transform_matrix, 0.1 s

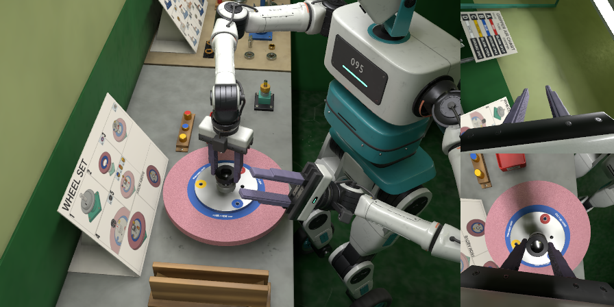R 501 -30 159, 0 0 -100, -63 78 0, 55. L 549 183 362, 87 -23 43, -45 -4 89, 45. Base. Camera 881 729 1102, -32 -62 -71, -89 46 1
right matrix: -0.779 -0.627 0.001 0.501 -0.627 0.779 -0.001 -0.030 0.000 -0.002 -1.000 0.159; gripper: 0.055
left matrix: 0.183 -0.449 0.874 0.549 0.973 -0.044 -0.227 0.183 0.140 0.892 0.429 0.362; gripper: 0.045
base: 0.000 0.000 0.000

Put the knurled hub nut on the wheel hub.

right matrix: -0.779 -0.627 0.001 0.501 -0.627 0.779 0.000 -0.030 -0.001 -0.001 -1.000 0.154; gripper: 0.045
